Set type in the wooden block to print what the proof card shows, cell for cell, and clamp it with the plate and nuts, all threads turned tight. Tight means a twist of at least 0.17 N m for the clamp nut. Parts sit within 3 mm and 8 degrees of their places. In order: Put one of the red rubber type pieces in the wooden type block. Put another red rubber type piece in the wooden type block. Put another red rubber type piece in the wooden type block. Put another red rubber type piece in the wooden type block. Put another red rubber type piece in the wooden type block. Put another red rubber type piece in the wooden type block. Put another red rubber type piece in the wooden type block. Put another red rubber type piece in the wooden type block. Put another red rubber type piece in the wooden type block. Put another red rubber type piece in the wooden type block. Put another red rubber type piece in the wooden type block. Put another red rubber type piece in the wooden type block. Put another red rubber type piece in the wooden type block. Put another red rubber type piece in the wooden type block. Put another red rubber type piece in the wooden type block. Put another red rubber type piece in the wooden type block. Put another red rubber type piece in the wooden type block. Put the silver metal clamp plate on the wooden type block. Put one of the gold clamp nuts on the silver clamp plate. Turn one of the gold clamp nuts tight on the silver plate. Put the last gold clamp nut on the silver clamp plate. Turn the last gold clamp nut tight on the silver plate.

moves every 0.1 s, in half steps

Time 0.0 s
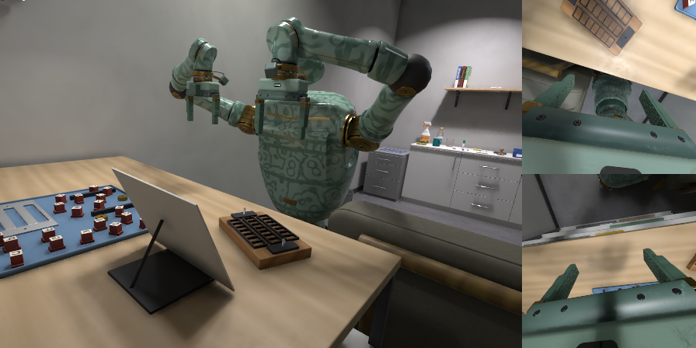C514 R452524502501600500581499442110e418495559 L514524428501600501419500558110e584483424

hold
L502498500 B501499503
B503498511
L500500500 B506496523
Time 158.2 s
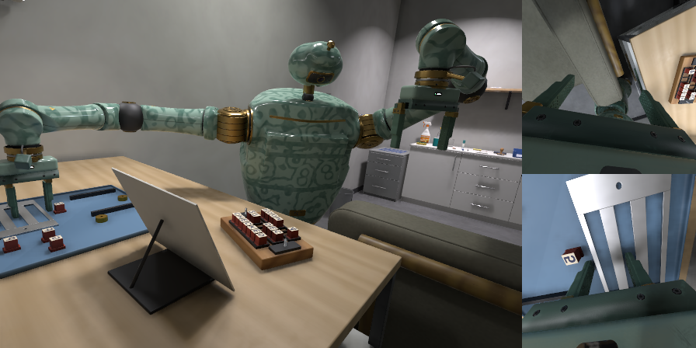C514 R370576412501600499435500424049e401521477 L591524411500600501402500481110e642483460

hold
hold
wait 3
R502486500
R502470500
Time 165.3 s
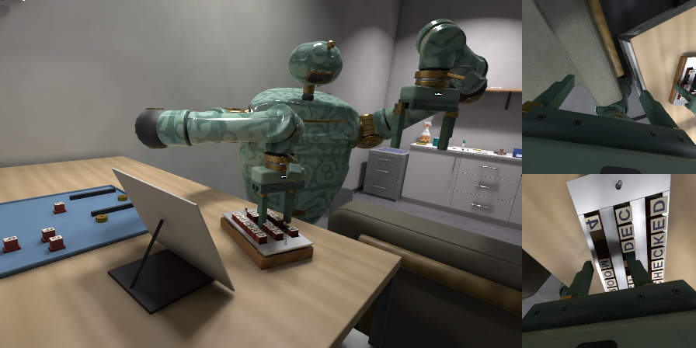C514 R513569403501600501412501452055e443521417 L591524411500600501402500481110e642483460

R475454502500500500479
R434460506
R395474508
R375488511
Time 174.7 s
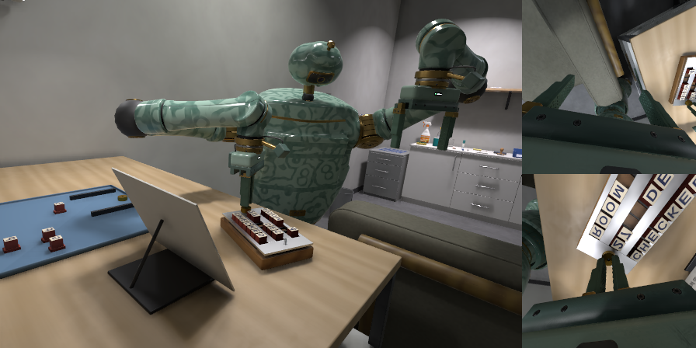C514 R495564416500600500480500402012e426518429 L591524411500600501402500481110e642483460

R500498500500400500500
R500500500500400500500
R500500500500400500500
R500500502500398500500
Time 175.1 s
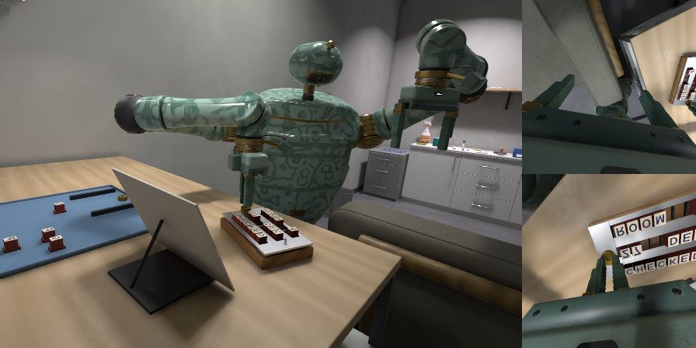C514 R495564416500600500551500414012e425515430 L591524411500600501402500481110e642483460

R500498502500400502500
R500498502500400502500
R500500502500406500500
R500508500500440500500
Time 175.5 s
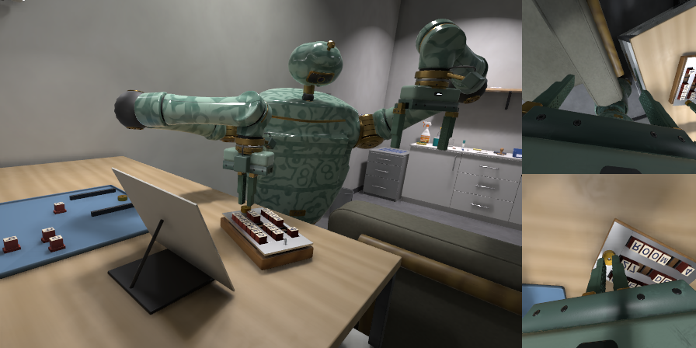C514 R495564416500600500595500469012e425513430 L591524411500600501402500481110e642483460

R500514500500486500500
R500512500500542500500
R500504502500588500500
R500502502500612500500
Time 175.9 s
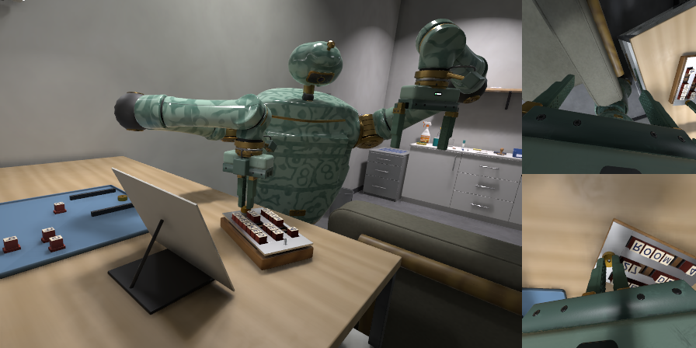C514 R495566416500600500586500449012e425515430 L591524411500600501402500481110e642483460

R500504500500616500500
R500504500500618500500
R500502500498616500500e500512498
R500502500498616500500
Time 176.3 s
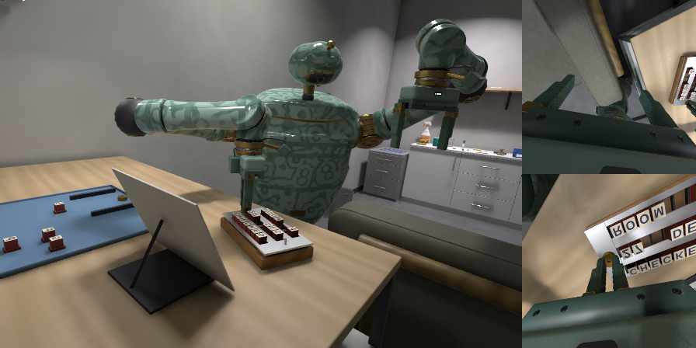C514 R495566417500600500521500402012e426518429 L591524411500600501402500481110e642484460

R500502500498618498500
R500502500500618498500
R500502500500616500500
R502502500500616500500
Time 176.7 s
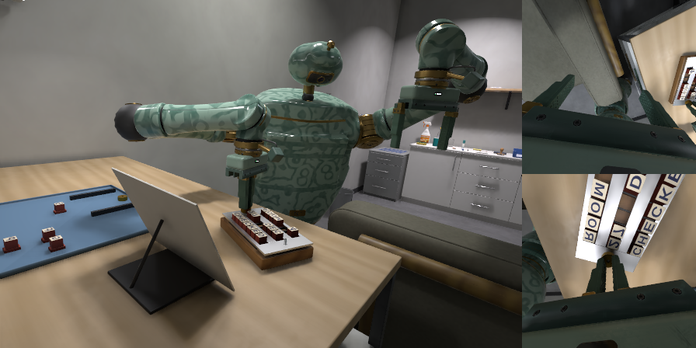C514 R495566416500600500441500419012e426521429 L591524411500600501402500481110e642484460

R502502500498618500500
R502502500500618500500
R500502500500616500500
R500502500500616500500e502514498
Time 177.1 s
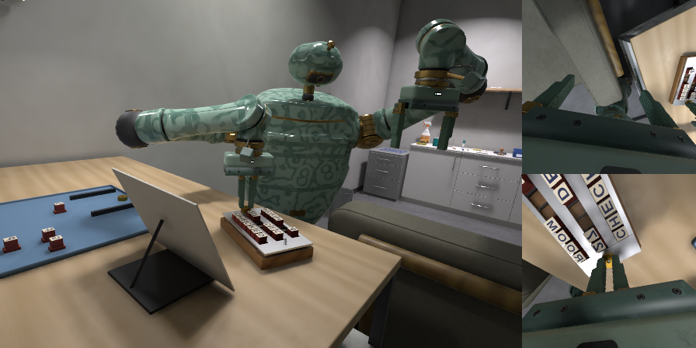C514 R495566416500600500401500489012e426525428 L591524411500600501402500481110e642484460

R500502500498618500500
R500502500500618500500
R500502500500616500500
R502502502500616500500
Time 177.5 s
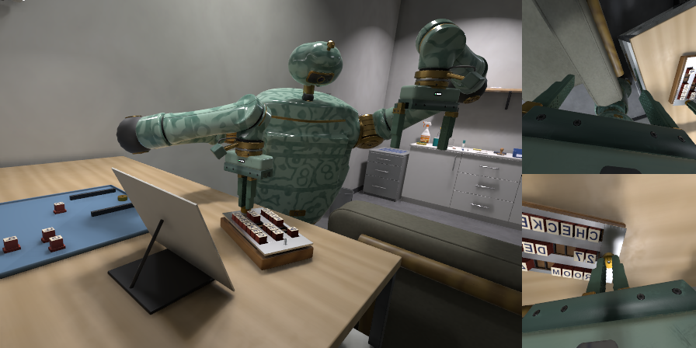C514 R495566416500600500426500567012e427528428 L591524411500600501402500481110e642484460

R502502502500616500500
R502502502500618498500
R502502500500618498500e504520501
R500502500500616500500
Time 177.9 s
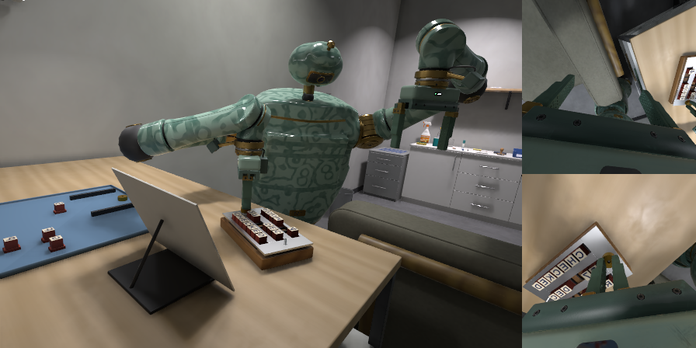C514 R495566416500600500501500600012e428533427 L591524411500600501402500481110e642483460

R500502500500616500500
R502502502500616500500
R502502502500608498500
R502502500500568498500
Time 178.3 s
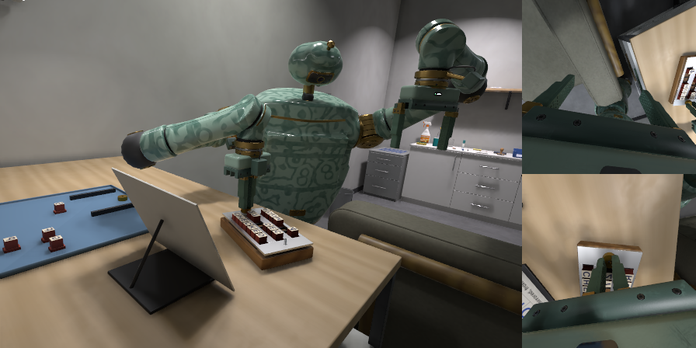C514 R495566416500600500573500568012e430537427 L591524411500600501402500481110e642483460

R502502500500528500500
hold
hold
R500496502
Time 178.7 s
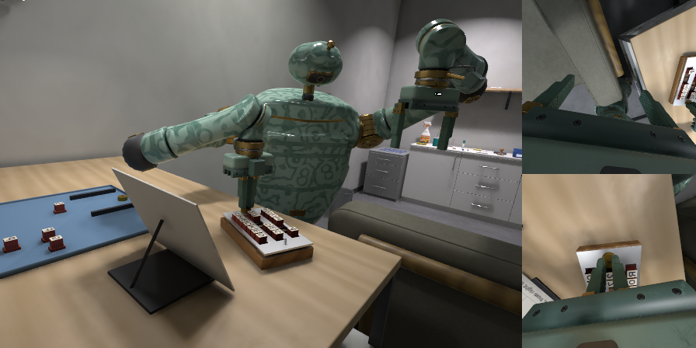C514 R495566416500600500581500559012e430538427 L591524411500600501402500481110e642483460

R500490502500492498500
R500490500500454500500
R500496500500412500500
R500498502500390500500
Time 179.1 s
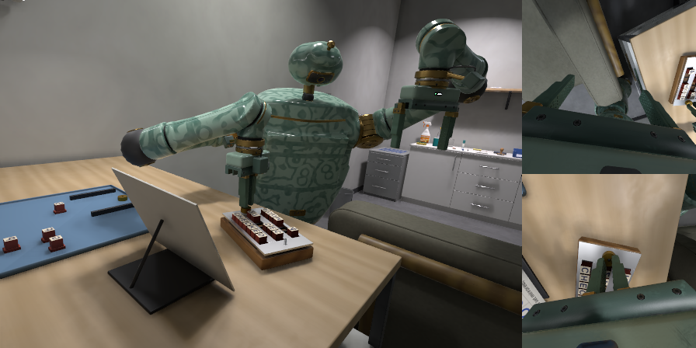C514 R495565416500600500549500587012e430535427 L591524411500600501402500481110e642483460

R500498502500386500500
R500498500498386500500
R500500500498386500500
R500500502500384500500
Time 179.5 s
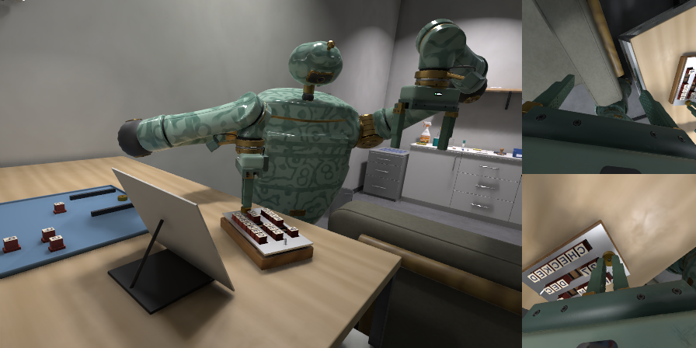C514 R496565416500600500468500595012e428530427 L591524411500600501402500481110e642483460

R500498502500384500500
R500498500500386500500
R498498500498386500500
R498498500498386500500
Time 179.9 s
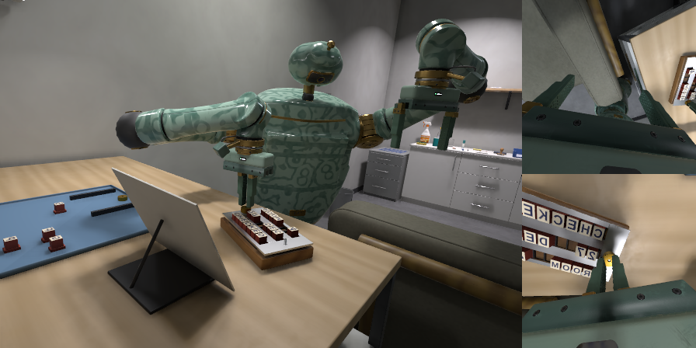C514 R495564416500600500408500540012e426525428 L591524411500600501402500481110e642483460

R500500502500386502500
R500500502500386502500
R500498500500386500500
R500498500500386500500
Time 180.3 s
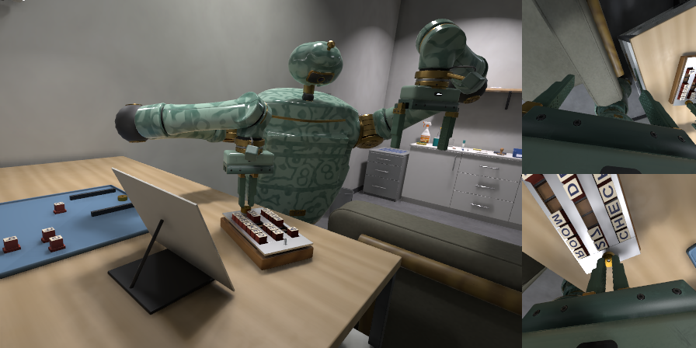C514 R495564416500600500409500459012e426521429 L591524411500600501402500481110e642483460

R500498502500386500500
R500498502500386500500
R500498500500386500500
R500500500500386500500
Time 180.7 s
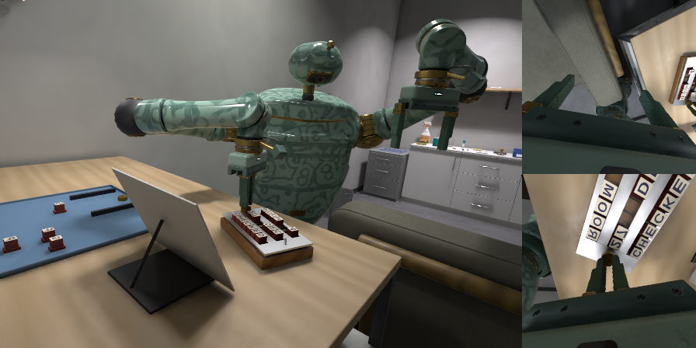C514 R496564416500600500469500405012e426518429 L591524411500600501402500481110e642483460

R500500502500384500500
R498498502500386500500
R500498500500386502500
R500498500500384502500
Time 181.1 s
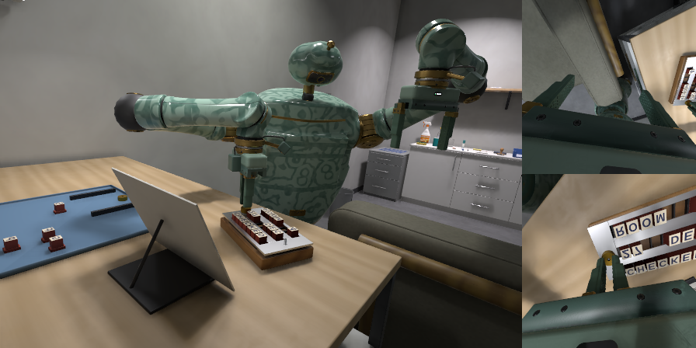C514 R495564416500600500550500413012e425515430 L591524411500600501402500481110e642483460

R500500500500384500500
R498500502502386500500
R500498502500386500500
R500498502500386500500
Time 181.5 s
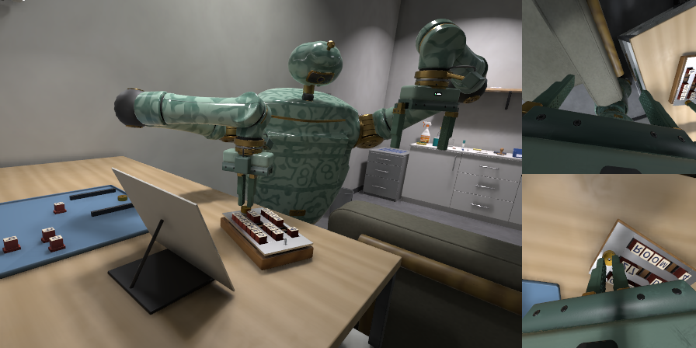C514 R495564416500600500598500480012e425512430 L591524411500600501402500481110e642483460

R500500502500394502500
R500508500500432502500
R500514500500482500500
R500510502500542500500
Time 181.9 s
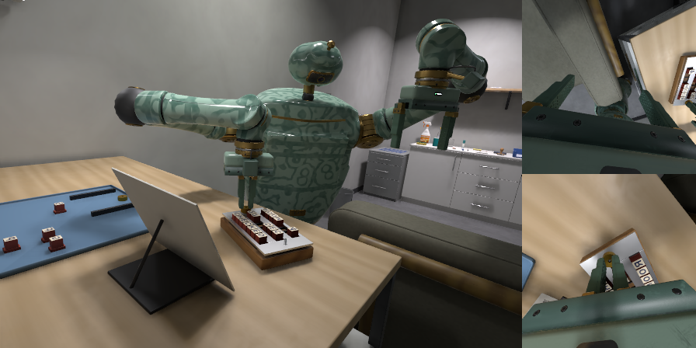C514 R495566416500600500599500515012e425511430 L591524411500600501402500481110e642483460

R500506502500588500500
R500506502500612500500
R500506500500616500500
R500506500500618498500
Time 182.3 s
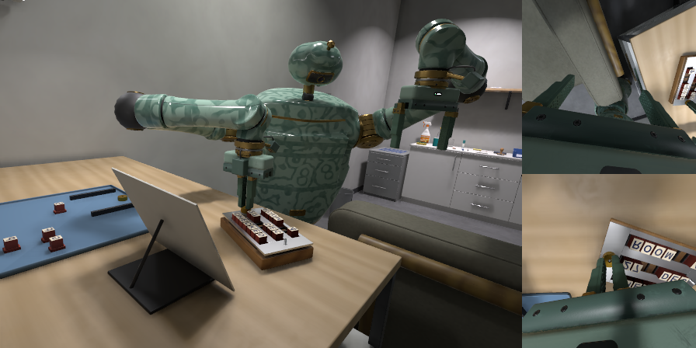C514 R495566417500600500581500441012e425514430 L591524411500600501402500481110e642483460

R500506500500618498500e498514500
R500506500498618500500
R500506500498618500500
R500506498500616500500
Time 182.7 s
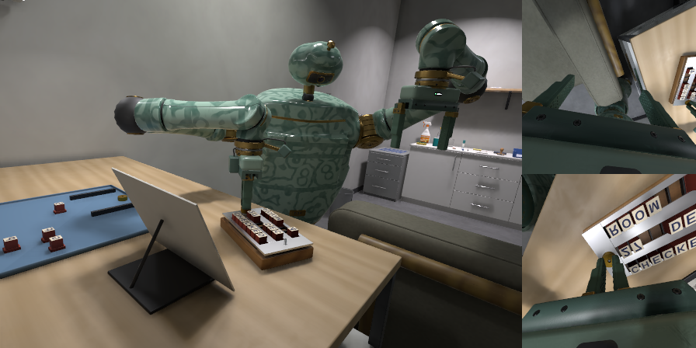C514 R495566417500600500510500401012e425516430 L591524411500600501402500481110e642484460

R500506498500616500500
R500506498498618500500
R500506498498618500500
R500506500500618500500
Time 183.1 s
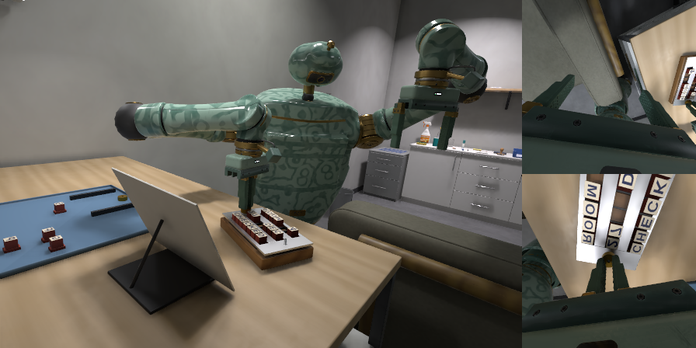C514 R495566417500600500433500425012e426520429 L591524411500600501402500481110e642484460

R500506500500618500500
R500506498498618500500e502514498
R500506498498616500500
R500506498500618500500
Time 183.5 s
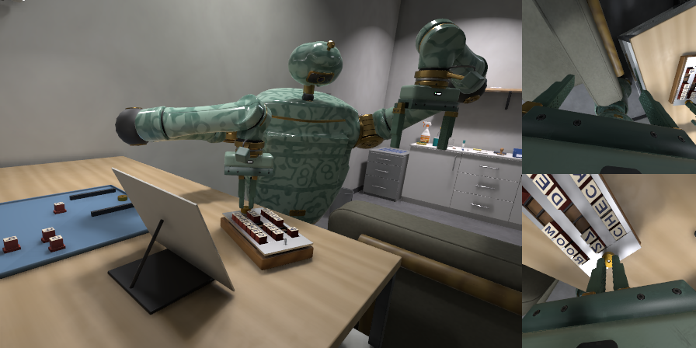C514 R496566417500600500400500499012e426523428 L591524411500600501402500481110e642483460

R500506498500618500500
R500506498500618500500
R498506500500618500500
R498506500500616500500
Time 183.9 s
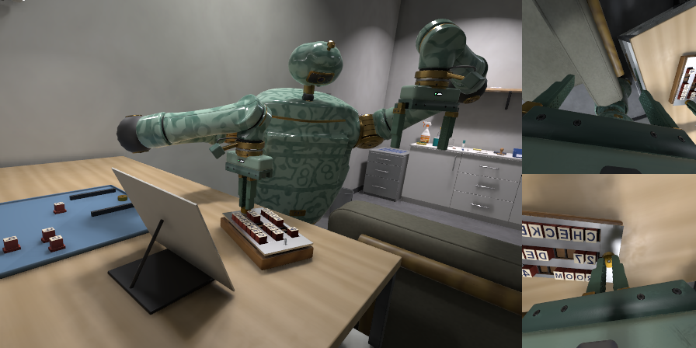C514 R496566416500600500433500574012e427527428 L591524411500600501402500481110e642484460

R500506500500616500500
R500506500500618500500
R500506502500618500500
R500506502500618500500
